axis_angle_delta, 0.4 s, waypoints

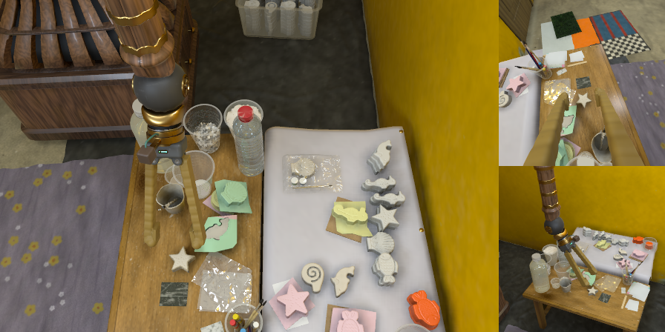R 353 -780 71, -4 -55 -83, -100 7 0, 72. Camera 562 -1152 958, -5 52 -85, 100 0 -6

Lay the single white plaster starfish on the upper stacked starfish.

position: -0.3 -3.3 -5.2; rotation: 0.67 -0.33 0.66 0.8; gripper: 5.8
